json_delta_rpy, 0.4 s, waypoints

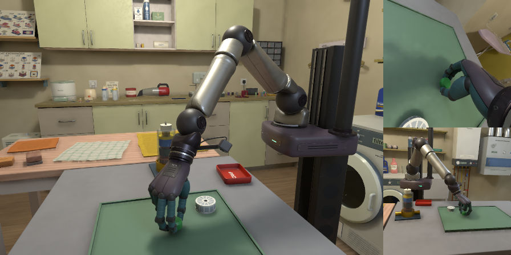R 539 438 852, 0 1 -100, 54 84 0, 25, tips 15 27 124, 24 66 125, 6 66 125, -10 43 56, -22 42 51. Base. Camera 549 941 1187, -9 -97 -22, -100 10 0

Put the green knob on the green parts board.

{"arm": {"position": {"x": 0.8, "y": -1.0, "z": -7.2}, "grip": 0.10, "thumb": {"thumb_x": 0.9, "thumb_y": 12.4, "thumb_z": -3.1}, "index": {"index_x": -1.2, "index_y": -7.1, "index_z": -2.0}, "middle": {"middle_x": 0.0, "middle_y": -6.0, "middle_z": -2.0}, "ring": {"ring_x": -0.1, "ring_y": 0.3, "ring_z": -0.4}, "little": {"little_x": 0.5, "little_y": -0.5, "little_z": 0.4}}, "base": {"forward": -0.1, "left": -0.1, "turn_left": 0.0}}
